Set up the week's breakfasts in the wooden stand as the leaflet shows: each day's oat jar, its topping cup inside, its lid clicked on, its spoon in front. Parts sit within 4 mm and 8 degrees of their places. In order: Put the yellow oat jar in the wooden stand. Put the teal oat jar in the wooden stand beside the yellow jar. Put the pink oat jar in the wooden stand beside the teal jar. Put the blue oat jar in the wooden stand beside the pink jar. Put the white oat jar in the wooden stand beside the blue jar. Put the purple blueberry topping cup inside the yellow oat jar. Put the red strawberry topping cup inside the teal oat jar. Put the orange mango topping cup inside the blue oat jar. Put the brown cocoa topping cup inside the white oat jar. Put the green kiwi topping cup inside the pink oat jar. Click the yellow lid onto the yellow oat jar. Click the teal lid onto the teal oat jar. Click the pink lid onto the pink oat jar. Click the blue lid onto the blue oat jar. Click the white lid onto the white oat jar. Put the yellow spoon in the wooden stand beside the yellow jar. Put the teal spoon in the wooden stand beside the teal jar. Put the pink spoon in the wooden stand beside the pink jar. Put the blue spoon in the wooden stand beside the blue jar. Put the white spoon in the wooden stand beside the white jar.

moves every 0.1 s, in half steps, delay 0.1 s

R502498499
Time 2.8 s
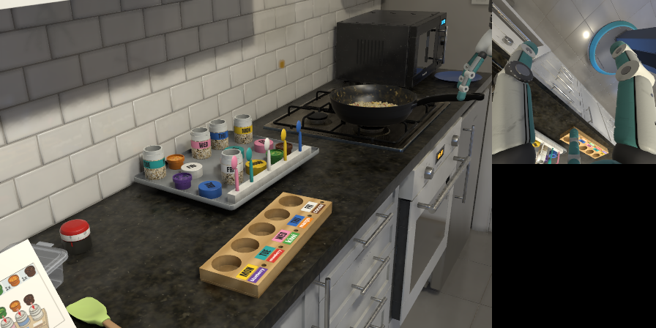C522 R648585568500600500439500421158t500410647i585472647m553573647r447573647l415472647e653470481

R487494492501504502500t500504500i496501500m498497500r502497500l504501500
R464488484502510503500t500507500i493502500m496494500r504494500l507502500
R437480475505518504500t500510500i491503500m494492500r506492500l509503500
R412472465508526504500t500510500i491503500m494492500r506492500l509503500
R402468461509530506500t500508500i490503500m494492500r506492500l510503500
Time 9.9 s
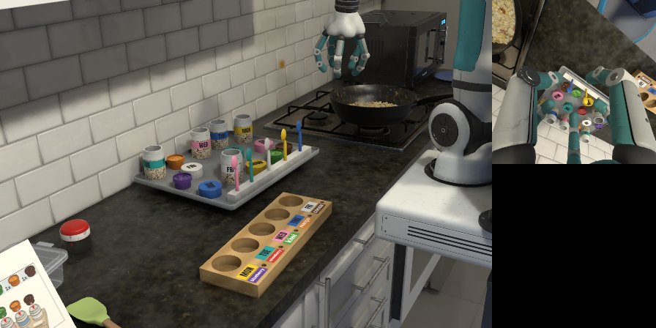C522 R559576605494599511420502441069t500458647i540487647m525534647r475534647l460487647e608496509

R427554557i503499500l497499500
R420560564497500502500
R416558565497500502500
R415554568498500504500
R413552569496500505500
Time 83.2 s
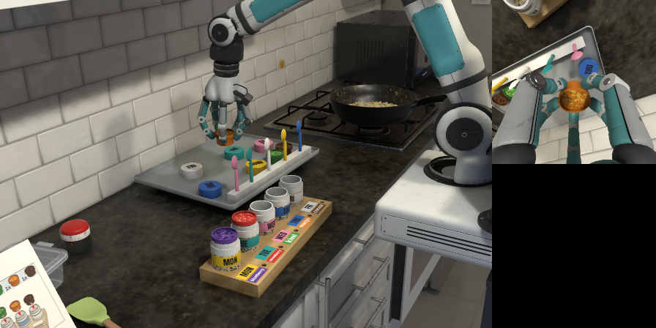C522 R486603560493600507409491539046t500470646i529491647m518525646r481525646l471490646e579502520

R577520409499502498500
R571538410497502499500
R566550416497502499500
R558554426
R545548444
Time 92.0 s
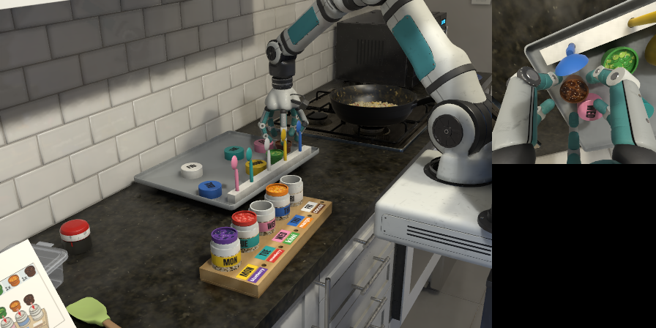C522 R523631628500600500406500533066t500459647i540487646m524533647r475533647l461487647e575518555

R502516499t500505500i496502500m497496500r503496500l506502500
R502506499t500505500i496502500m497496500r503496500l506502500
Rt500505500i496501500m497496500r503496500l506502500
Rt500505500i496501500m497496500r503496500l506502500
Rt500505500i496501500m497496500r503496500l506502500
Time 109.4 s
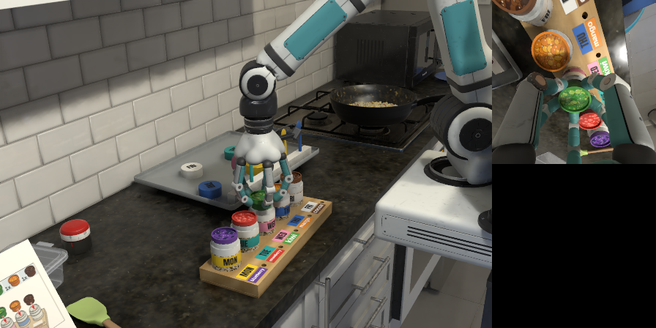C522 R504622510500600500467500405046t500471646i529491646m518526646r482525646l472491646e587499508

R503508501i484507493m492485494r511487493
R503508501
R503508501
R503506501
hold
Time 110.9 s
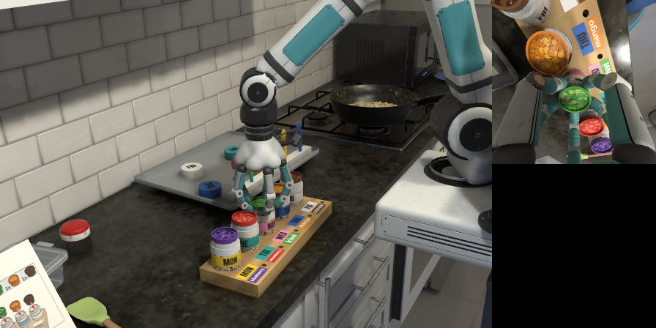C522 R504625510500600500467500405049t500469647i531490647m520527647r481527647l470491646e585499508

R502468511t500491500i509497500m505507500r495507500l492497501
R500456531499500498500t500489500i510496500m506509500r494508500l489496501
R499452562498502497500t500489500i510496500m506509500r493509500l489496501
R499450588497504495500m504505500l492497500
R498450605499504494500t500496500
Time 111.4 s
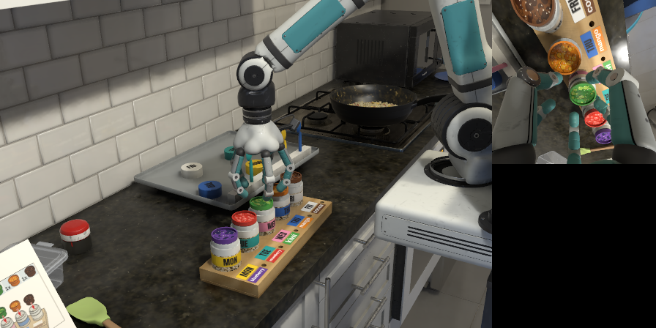C522 R504617517501600499467500406072t500457647i542486647m526536647r475535647l460487647e588498510

R498456614499502494500r499501500
R500462616497504492500
R502472619498506489500
R501482622497506488500
R499494623497506488500
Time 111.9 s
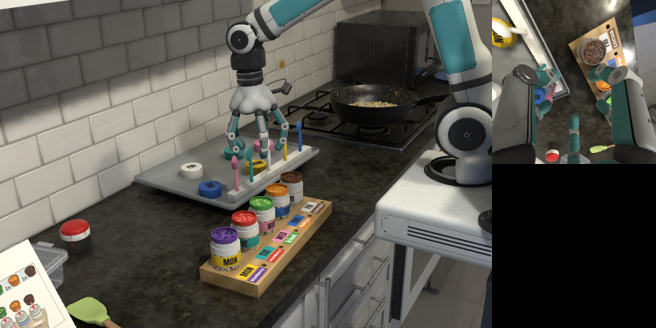C522 R503606548508600496463499407079t500453647i545485647m528538647r472539647l455485647e584500517

R499506623497508488500
R497522620497506488500
R496538614498504489500
R497556596499504494500
R498572572
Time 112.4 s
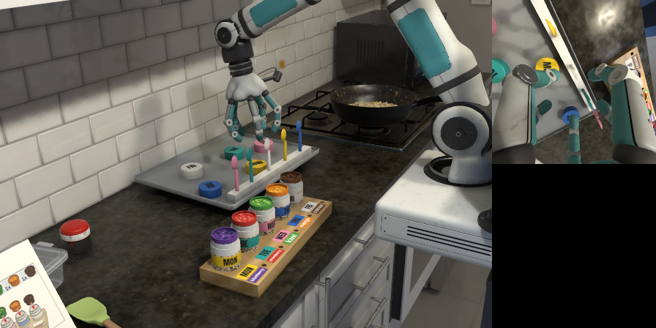C522 R502610581519598491458500409079t500453647i545485647m528538647r472539647l455485647e569510534

R500570545
R500552519
R500530504
hold
hold
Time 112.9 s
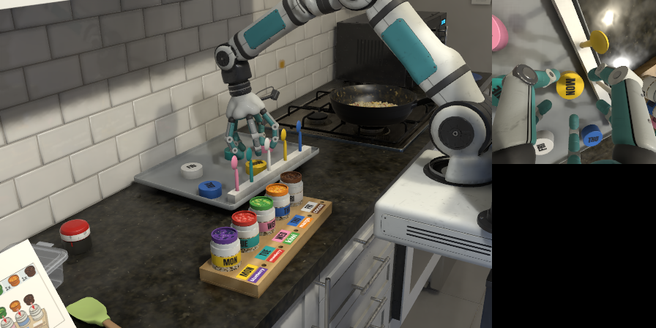C522 R502625592520597490457500410079t500453647i545485647m528538647r472539647l455485647e562518543

hold
R502514499t500504500i496501500m497496500r502497500l503501500
R502528499t500505500i495502500m496495500r503496500l505502500
R504538500t500505500i495502500r503496500
R503540501500500500500i496501499m498497499r502497499
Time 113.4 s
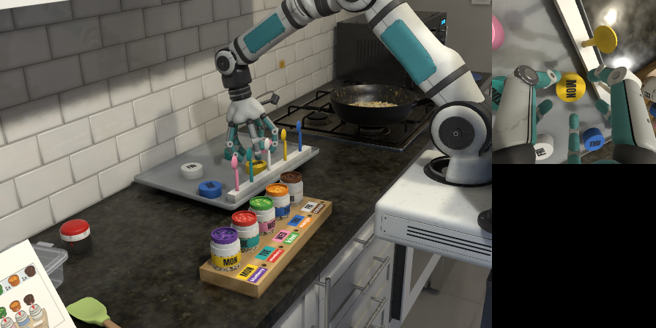C522 R502629592520597490457500410073t500456647i542486647m526536647r473537647l457486647e561519544

R503536501t500506498i491503497m495493497r505493497l508503498
R502528499t500501500i499500500m500500499r501499500l501500500
R503514498i502500501m501502501
hold
R503498501
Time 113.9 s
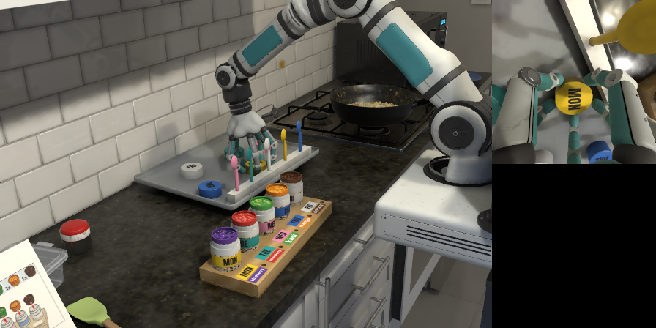C522 R502637592520597490457500410065t500460646i538488646m524533646r476533646l462488646e559522546

Rt500499500
Rt500502500i498500500m499498500r501499500l501500501
Rt500505500i495501500m497495500r503496500l504501501
R503500501
Rt500505500i495502500m497495500r503496500l505502500
R503500501500498500500t500505500i495502500m496495500r503496500l505502500
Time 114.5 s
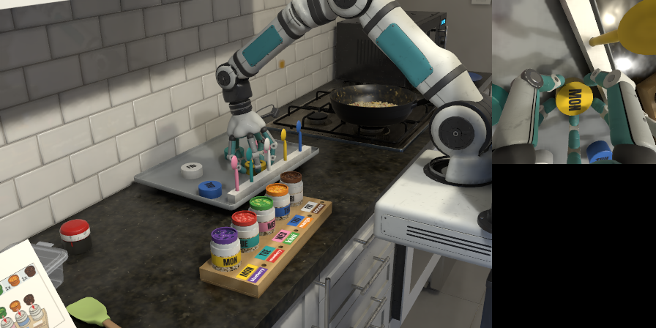C522 R502637592520598490457500410058t500464647i536488647m522530647r478530647l465488647e559522546

Rt500501499i498501499m498498499r501499499l502501499
Rt500505498i491503497m494492496r505493497l509503497
Rt500510496i485505494m490486493r509487494l515505494
R502498499500498500500t500513495i481506492m488484492r511484493l519506492
hold
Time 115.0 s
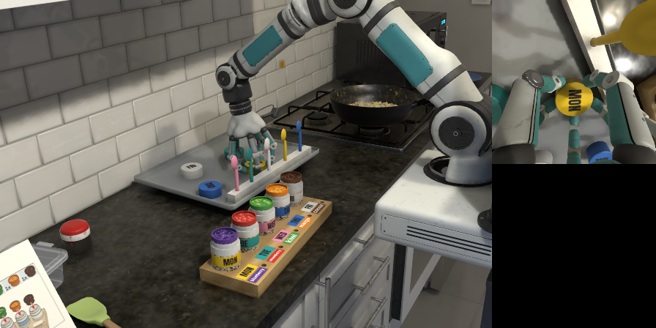C522 R502637592520598491458500409054t500465646i533489646m521528646r480528646l466489647e558522546

Rl518507492
R503496501i483505493
R500492500
R487480494
R471464483500498500500
R449448468500496500500
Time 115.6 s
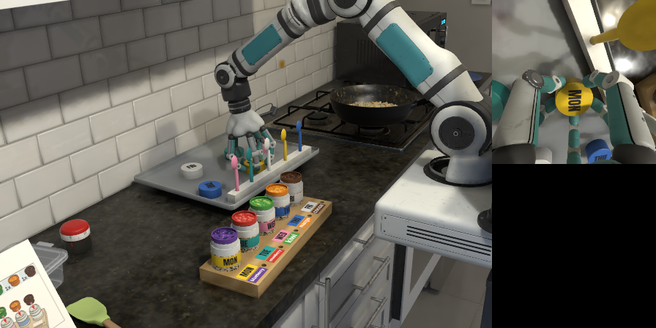C522 R499634591520597491458500409053t500466646i533489646m520528646r480528646l467489646e558522544

R430438452
R426434435499496503500
R432434422499492503500
R444438407500490504500
R457446397499490506500
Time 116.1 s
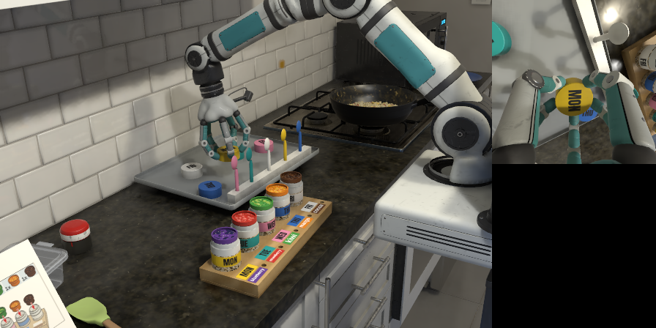C522 R482619577520598492463500407053t500466646i533489646m520528646r480528646l467489646e554521537

R475458388499488506500
R489468382499486506500
R502478379499486506500
R511486378497488507500
R518494378497488507500
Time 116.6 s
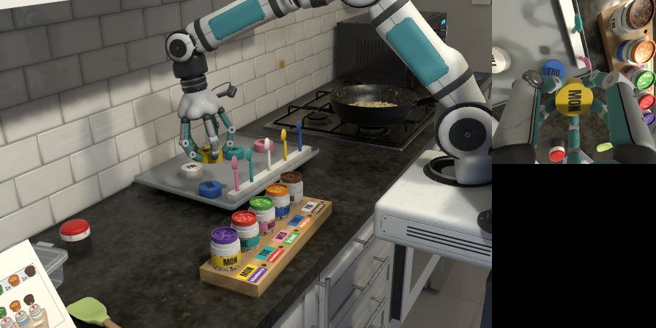C522 R475609545516599494474499403053t500466646i533489646m520528646r480528646l467489646e558513522

R522500377498490504500
R522506377498490504500
R522510377498492504500
R525514378498492504500
R526518380498494504500
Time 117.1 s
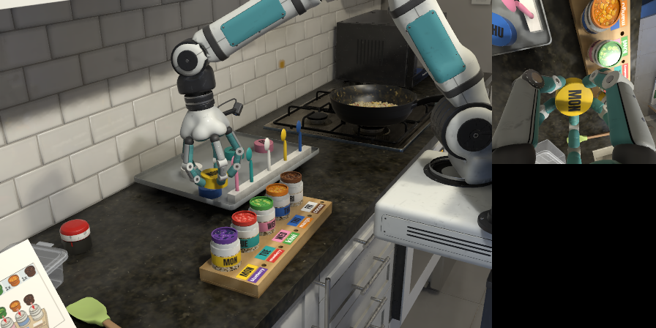C522 R480610511512599495484497401053t500466646i533489646m520528646r480528646l467489646e566507510

R525520385499496503500
R523520394498496501500
R519518417
R514514444
R509506473498500501500
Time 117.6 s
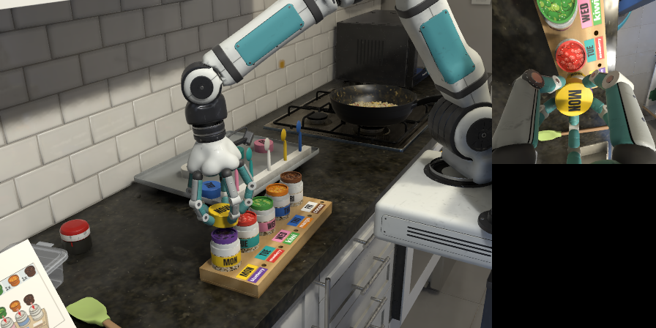C522 R486616481510599495488496401053t500466646i533489646m520528646r480528646l467489646e568506501

hold
hold
hold
hold
R504502500500500504500
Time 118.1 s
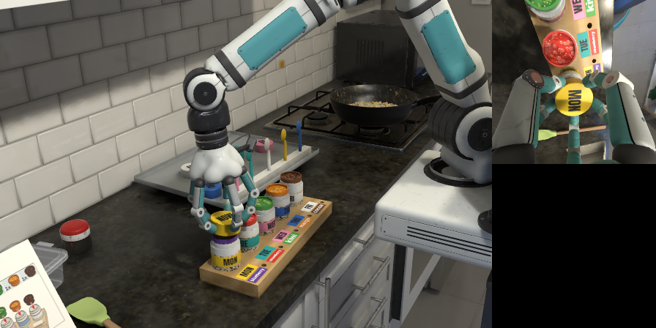C522 R487617478510599494488495401053t500466646i533489646m520528646r480528646l467489646e568506500

R504506500500500507500
R504506500
R503506501
R500504500
R498502501
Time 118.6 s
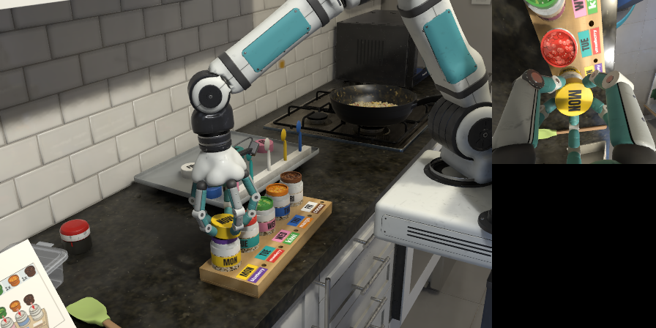C522 R487619477507600494488495401053t500466646i533489646m520528646r480528646l467489646e569506500

R498504501502500499500
R500506500501500497500
R502506499501500497500
R503506501501500494500i483504493m490485493l518508492
R503508501501500494500
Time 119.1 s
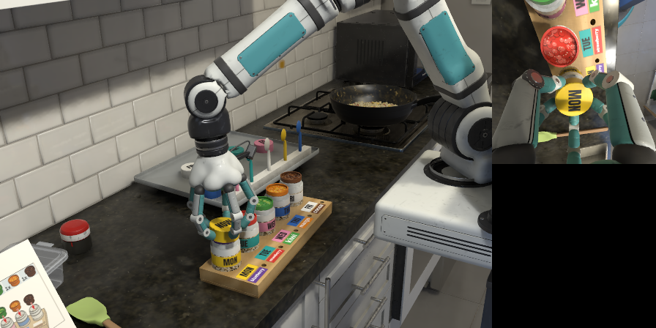C522 R486621477509599495488496401053t500466646i533489646m520528646r480528646l467489646e567507499

R500508500501500494500
R498508501502500492500
R500508500503500486500
R500508500503500489500
R502508499i483505493m489485493r509484493
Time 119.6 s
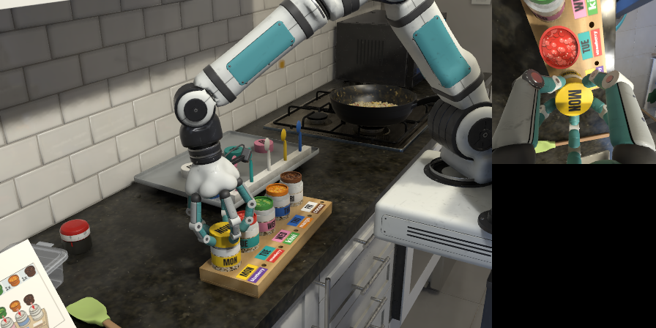C522 R486623477517598497488499401053t500466646i533489646m521528646r480528646l467489646e561510498

R503508501
R503510501
R503514501
R503516501
R503512501
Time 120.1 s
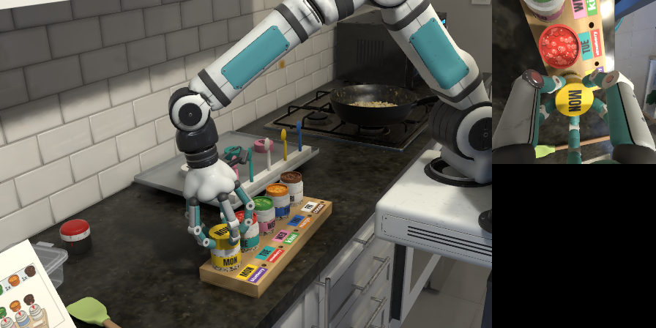C522 R485625477519598497488500401053t500466646i533489646m521527646r480528646l467489646e559512497

R503506501i483506493m488485493r510486494l518506493
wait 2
R503502501t500507497i489504496m493491496r506491496l511504496
R503498501t500501500i498501500m499498500r501498500l502501500
R503496501t500499500i501500500m500501500r499500500l499500500
Rr500501500
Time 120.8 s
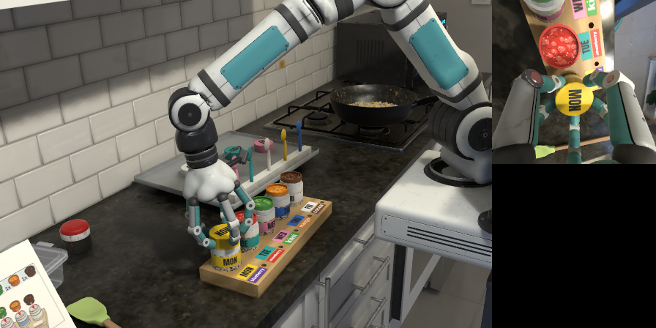C522 R485624477519598497488500401055t500464646i534488647m522528647r480529646l466489647e560512497

Rm500500499r500501500
R504494502t500499500i501500500m500501500r500501500l500500499
R501478506t500496500i503499500m502503500r498503500l496499500
R500464514t500491500i508497500m505508500r494507500l491497500
R498460542501500502500t500491500i509497500m506509500r493508500l490497500
R492462571m504506500r495505500l493498500
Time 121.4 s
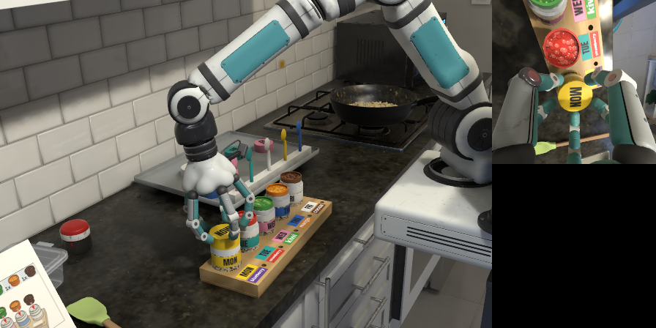C522 R485620479519598497488500401065t500459646i538487646m524532647r477533646l462487646e561510498

R488462595501502502500t500497500
R487462607502502503500
R490466612504500502500
R494470615504500502500
R495474616505500504500
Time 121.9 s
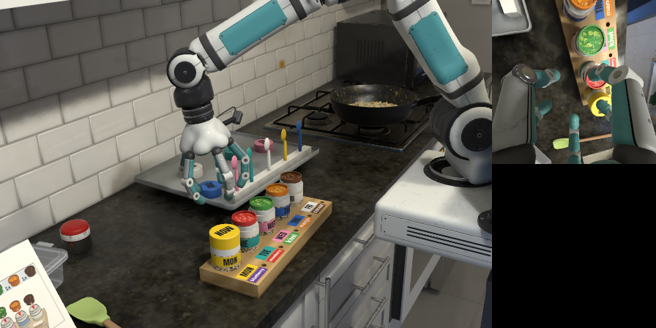C522 R482611504517598498487501401078t500453646i545485647m528538647r472538647l455485646e565508507

R496476618505500504500
R499482619505500504500
R502488619505500504500
R504494620506502506500
R509500620506502506500
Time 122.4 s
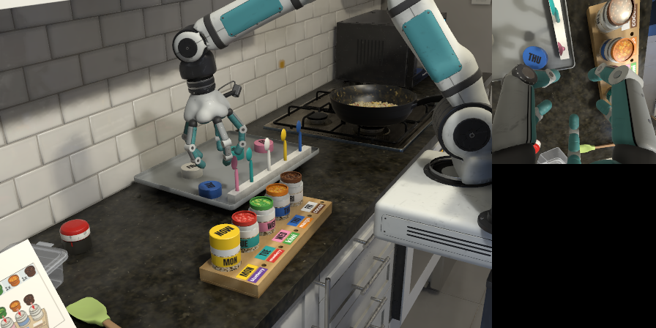C522 R480606537514599501487503401078t500453646i545485647m528538647r472538646l455485646e565508517

R511508618507500507500
R510516617507500507500
R513524615507502507500
R515530614507502507500
R515534614508500509500
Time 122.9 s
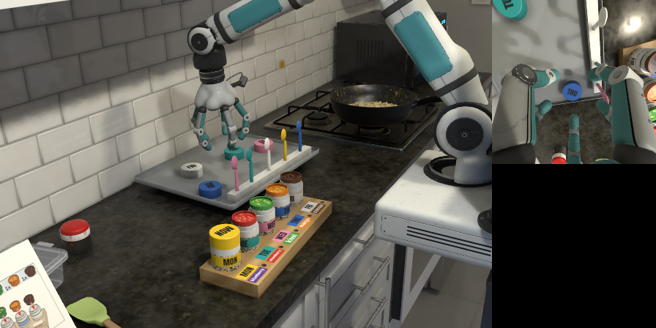C522 R482609570508600506485507401078t500453646i545485647m528538647r472538646l455485646e565510527

R514538612508500509500
R514540612507502507500
R511540611507502507500
R510538607507500507500
R511534600506500506500
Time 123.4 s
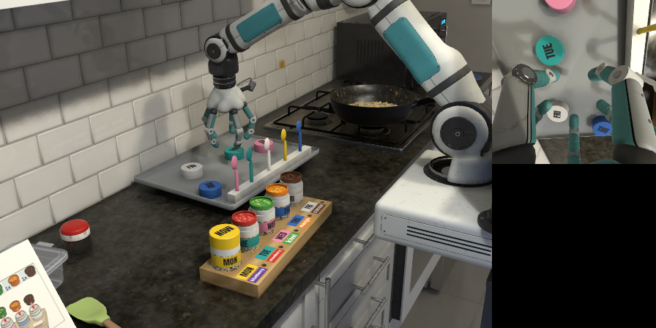C522 R485620601501599512484512402078t500453646i545485647m528538647r472538646l455485646e561517541

R509524579505500504500
R508516554505500504500
R506506525
hold
R502498499
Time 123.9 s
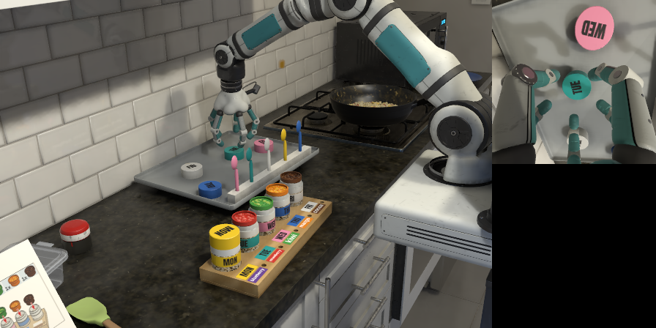C522 R486626620498599515483514402078t500453646i545485647m528538647r472538646l455485646e560524550

hold
R500502500t500501500i499501500m499499500r501499500l501501500
R502514499t500504500i496502500m497496500r503496500l504502500
R502528499
R502540499t500504500i495502500m497496500r503496500l504501500
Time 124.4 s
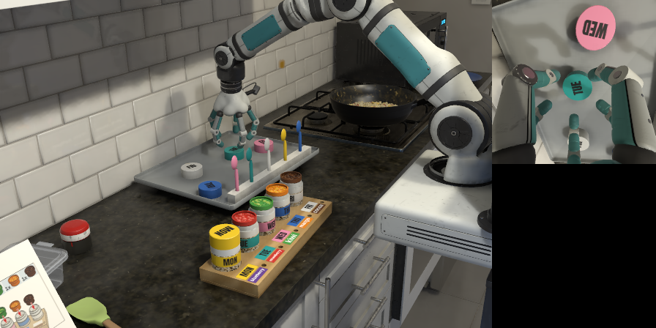C522 R486628620497599516483515403074t500455646i543486647m527536647r474536646l457486646e559525550

R502544499t500504500i495501500m497496500r503496500l504501500
R503536498t500504500i495501500m497496500r503496500l504501500
R503522498t500504500i495501500m497496500r503496500l504501500
R503508501t500504500i496502500m497496500r503496500l504501500
R503500501500502500500t500504500i496502500m497496500r503496500l504501500
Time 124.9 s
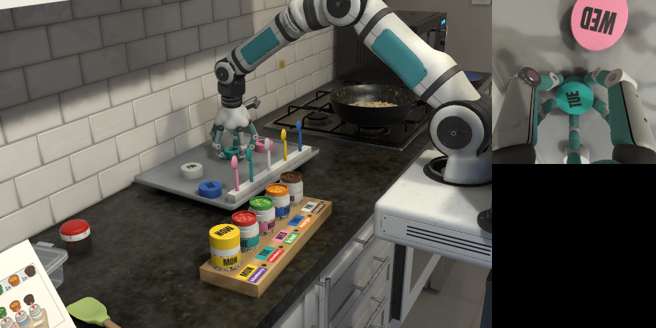C522 R486638620498599515483515403061t500461646i537488647m523531647r478531646l462488646e557528552

Rt500504500i495502500m497496500r503496500l504501500
Rt500499500i499500500m500501500r499500500l504501500
Rt500501500i499500500m499499500r501499500l499500500
R502500499500502500500t500506498i492503497m495493497r505493497l506502498
Rt500511496i485505494m490487494r510487494l513504495
Rt500514495i481506492m488483492r512484492l518506493
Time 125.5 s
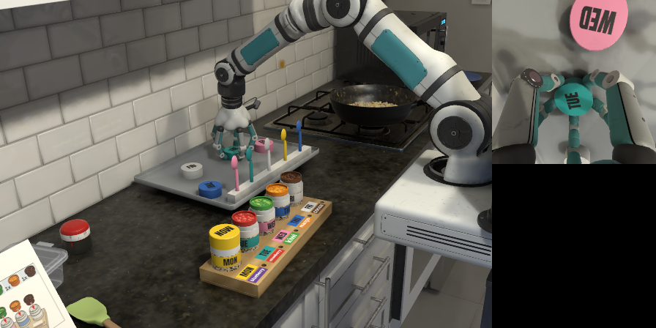C522 R486638620498599515482515403056t500463647i534489647m521529647r479528647l466489646e557528552

R503496501
R503492498m489485493
R501478483
R499464461
R498448433501502502500
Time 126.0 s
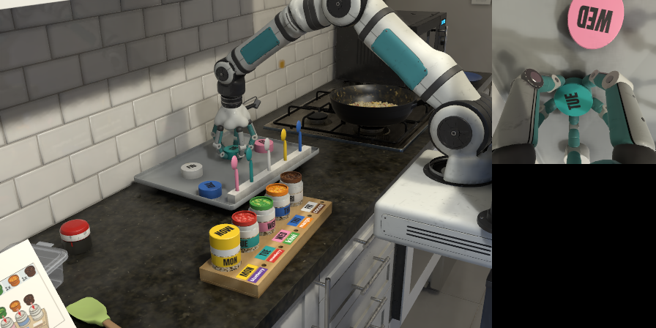C522 R486636618498599515482515403053t500464646i533489646m520527646r480527646l467489646e557527551

R496440408498504501500
R498434395498504501500
R499434392498504501500
R502436390498504501500
R505438388498506501500
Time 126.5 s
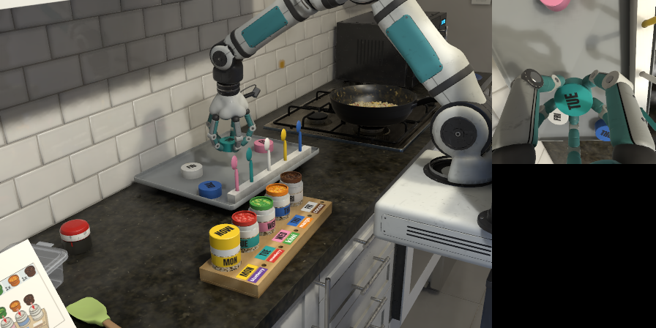C522 R485620594497599516479515403053t500464646i533489646m520527646r480527646l467489646e565513536

R509442386497506502500
R509448383497508502500
R513458381498510504500
R515470377496512505500
R517486376496512505500
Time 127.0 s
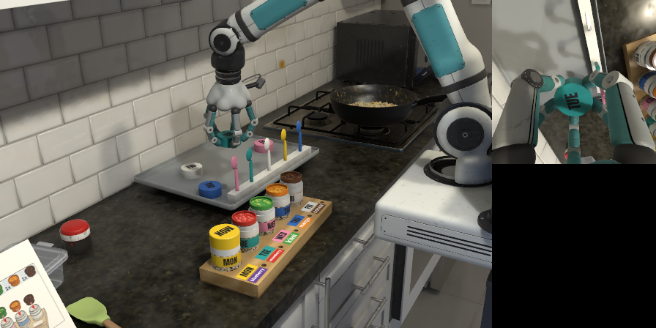C522 R487606562495599515472513405053t500464646i533489646m520527646r480527646l467489646e577503520

R517502376496512505500
R518516375496514505500
R517526376496514505500i483506493l517504493
R518532378498512504500
R519534380498510504500
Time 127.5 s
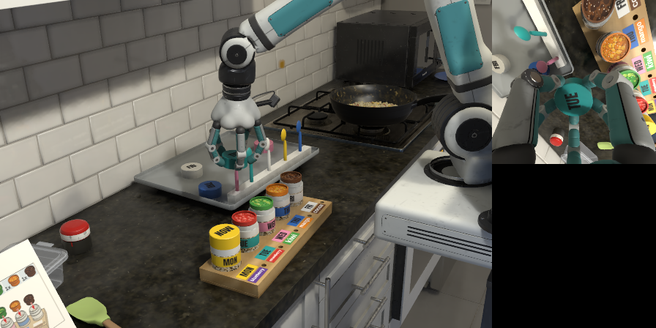C522 R491608527492599514459510409053t500464646i533489646m520527646r480527646l467489646e586499510

R518534382498510504500
R518530390498510504500
R517524414497506502500
R512516440497504502500
R508508471
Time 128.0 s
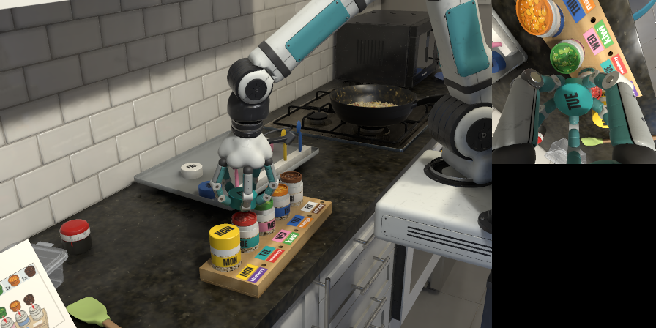C522 R495616497491598515451508413053t500464646i533489646m520527646r480527646l467489646e585499504

hold
R503498501
hold
hold
R503502501498500501500
